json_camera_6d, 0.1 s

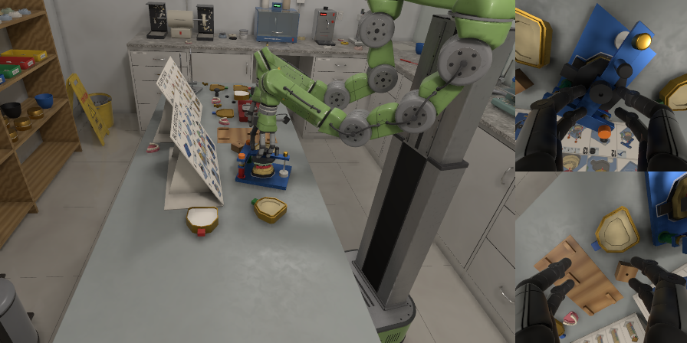R 14 -214 1415, -5 84 54, -49 45 -75, 86, tips 19 -51 147, 18 51 147, -18 51 147, -18 -51 146. L 10 -76 1229, -16 85 50, 33 52 -79, 44, tips 18 30 147, 18 -30 147, -18 -29 146, -18 30 147. Base. Camera 710, 5 -84 -54
{"right": {"position": [0.014, -0.214, 1.415], "rotation": [0.869, 0.307, -0.388, -0.492, 0.449, -0.746], "gripper": 0.086, "thumb": [0.019, -0.051, 0.147], "index": [0.018, 0.051, 0.147], "middle": [-0.018, 0.051, 0.147], "ring": [-0.018, -0.051, 0.146]}, "left": {"position": [0.010, -0.076, 1.229], "rotation": [0.933, -0.039, 0.359, 0.325, 0.523, -0.788], "gripper": 0.044, "thumb": [0.018, 0.030, 0.147], "index": [0.018, -0.030, 0.147], "middle": [-0.018, -0.029, 0.146], "ring": [-0.018, 0.030, 0.147]}, "base": [0.000, 0.000, 0.000]}

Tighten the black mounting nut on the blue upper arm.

{"right": {"position": [0.014, -0.214, 1.415], "rotation": [0.869, 0.307, -0.388, -0.492, 0.449, -0.746], "gripper": 0.086, "thumb": [0.019, -0.051, 0.147], "index": [0.018, 0.052, 0.147], "middle": [-0.018, 0.051, 0.147], "ring": [-0.018, -0.052, 0.146]}, "left": {"position": [0.010, -0.076, 1.229], "rotation": [0.933, -0.039, 0.359, 0.325, 0.523, -0.788], "gripper": 0.037, "thumb": [0.018, 0.024, 0.147], "index": [0.018, -0.024, 0.147], "middle": [-0.018, -0.024, 0.146], "ring": [-0.018, 0.024, 0.147]}, "base": [0.000, 0.000, 0.000]}
